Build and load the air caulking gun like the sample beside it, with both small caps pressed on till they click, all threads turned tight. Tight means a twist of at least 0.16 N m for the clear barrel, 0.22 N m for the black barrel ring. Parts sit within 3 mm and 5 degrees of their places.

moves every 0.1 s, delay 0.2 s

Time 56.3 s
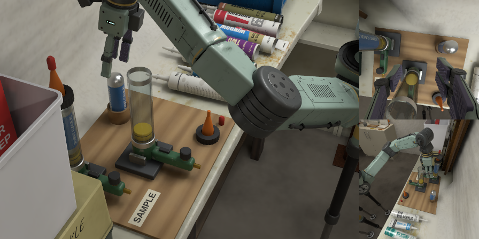C542 R464662474474597504525503597058e537641413

R503524542505495513500e490520499
R503526529504497509500e489524498
R502524516503498506500e493521496
R501518507e498512495
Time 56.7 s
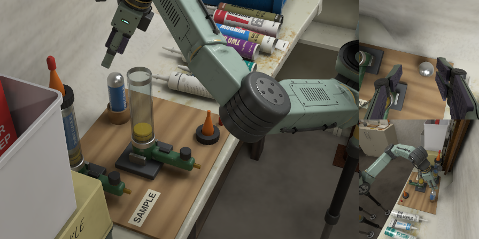C542 R463671491456590507517501599058e533648414

R501510502
hold
hold
hold
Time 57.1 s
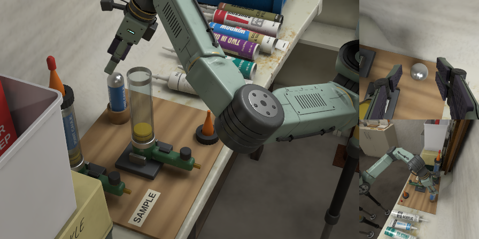C542 R464676493454588507516500599058e532651413

R500507499
R500514499
R500521499
R500524500
R500525500
